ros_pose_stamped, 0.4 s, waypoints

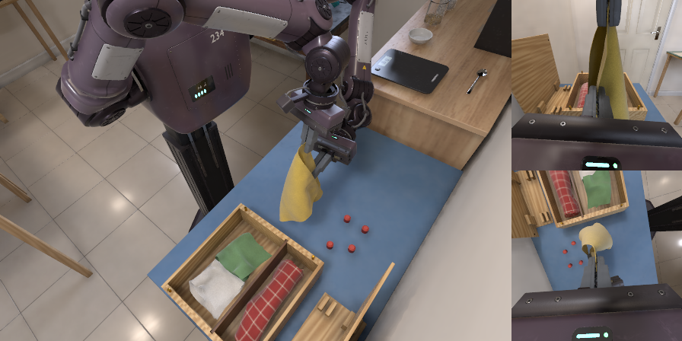R 358 71 352, -2 -20 -98, -100 8 0, 2. L 372 81 248, 12 -99 -13, -99 -10 -11, 2. Base. Camera 651 -292 901, -48 34 -80, 69 72 -10
right_pose: {position: {x: 0.3584, y: 0.0708, z: 0.3525}, orientation: {x: 0.674, y: -0.732, z: 0.068, w: 0.076}}
right_gripper: {position: 0.0018}
left_pose: {position: {x: 0.3724, y: 0.0812, z: 0.2483}, orientation: {x: 0.533, y: -0.528, z: 0.517, w: 0.412}}
left_gripper: {position: 0.0018}
base: {forward: 0.0000, left: 0.0000, turn_left: 0.000}

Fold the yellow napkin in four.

right_pose: {position: {x: 0.3591, y: 0.0705, z: 0.3525}, orientation: {x: 0.674, y: -0.732, z: 0.069, w: 0.076}}
right_gripper: {position: 0.0000}
left_pose: {position: {x: 0.3721, y: 0.0813, z: 0.2484}, orientation: {x: 0.533, y: -0.529, z: 0.517, w: 0.411}}
left_gripper: {position: 0.0001}
base: {forward: 0.0000, left: 0.0002, turn_left: 0.001}
